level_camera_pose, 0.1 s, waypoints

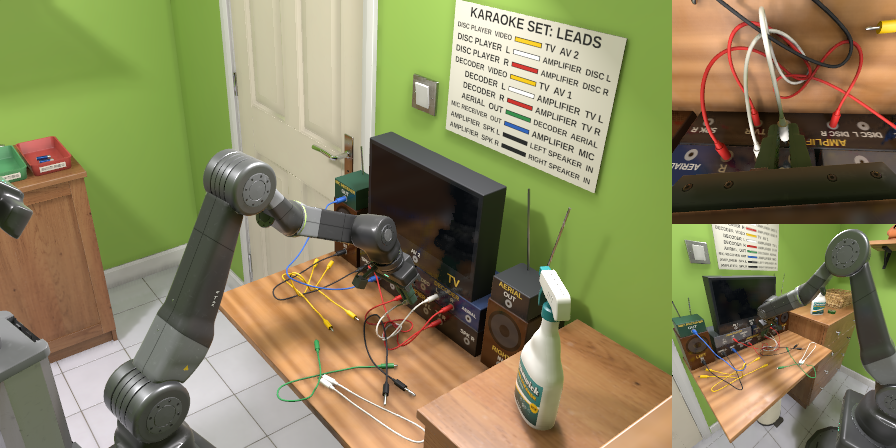R 167 929 1280, 39 90 19, -60 10 79, 11. Base. Camera 1822, 0 49 87, 100 1 0
R542732570539590519440510579011 B500500500

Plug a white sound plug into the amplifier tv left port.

R544745571541590517443510582000
